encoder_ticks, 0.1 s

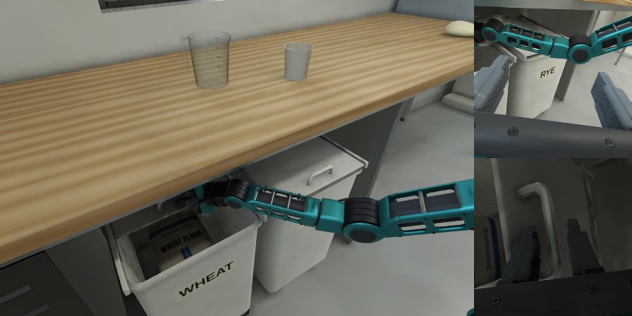R joints 47 9 -3 46 -5 -25 119, 770 -330 716, 92 -16 -36, 30 -30 91, 33. L joints 26 23 -9 108 -72 80 -49, 412 62 885, -5 -100 -7, -100 5 2, 94. Torso joints 12. Camera 457 176 1274, 20 -77 -61, -97 -23 -2
2588,2152,2009,2572,1991,1761,3397,33,2340,2307,1940,3275,1233,2955,1485,94,12

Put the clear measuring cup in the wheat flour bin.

2576,2154,2010,2597,1995,1749,3395,33,2340,2307,1941,3276,1233,2955,1486,94,12
